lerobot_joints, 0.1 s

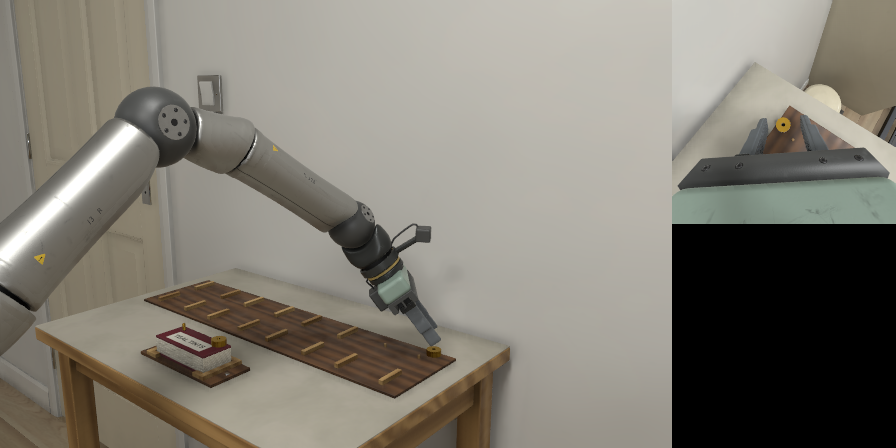R joints -5 47 -14 79 -29 34 -109, 735 -143 49, 36 -46 -81, -79 -62 0, 46. Torso joints 441. Base. Camera -134 -690 466, 74 64 -22, 65 -76 -1
{"j1.pos": -5.3, "j2.pos": 47.0, "j3.pos": -14.5, "j4.pos": 78.9, "j5.pos": -29.3, "j6.pos": 34.3, "j7.pos": -109.2, "grip.pos": 42, "t1.pos": 440.6, "forward.pos": 0.0, "left.pos": 0.0, "turn_left.pos": 0.0}

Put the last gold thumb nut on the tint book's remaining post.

{"j1.pos": -5.1, "j2.pos": 47.9, "j3.pos": -14.5, "j4.pos": 78.4, "j5.pos": -29.3, "j6.pos": 33.9, "j7.pos": -108.9, "grip.pos": 42, "t1.pos": 440.5, "forward.pos": 0.0, "left.pos": 0.1, "turn_left.pos": 0.0}
